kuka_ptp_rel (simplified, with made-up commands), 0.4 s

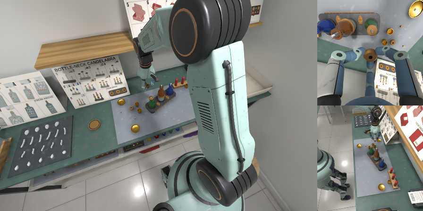R joints -9 27 94 0 53 -72, 515 82 221, 1 1 -100, 15 99 1, 25, tips 0 -20 146, 18 11 146, -17 10 146. Torso joints 306. Base. Head -20 57. Camera 35 186 746, 51 -19 -84, -35 -94 0

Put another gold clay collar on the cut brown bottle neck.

PTP_REL {A1 8.31, A2 -1.73, A3 0.99, A4 1.01, A5 0.74, A6 -8.88}
GRIP(9.9)
